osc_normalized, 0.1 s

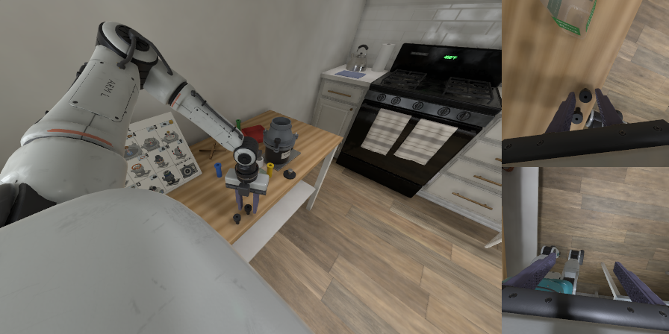R 312 -202 355, 0 0 -100, 0 -100 0, 128. L 375 320 40, 0 0 -100, 50 -86 0, 44. Base. Head 45 42. Camera 129 59 563, 53 52 -67, 71 -71 0

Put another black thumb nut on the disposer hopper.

[0.000, 0.000, 0.000, 0.000, 0.000, 0.000, -1.00, 0.000, 0.000, 0.000, 0.000, 0.000, 0.000, 0.87, 0.000, 0.000, 0.000, 0.000, 0.000]
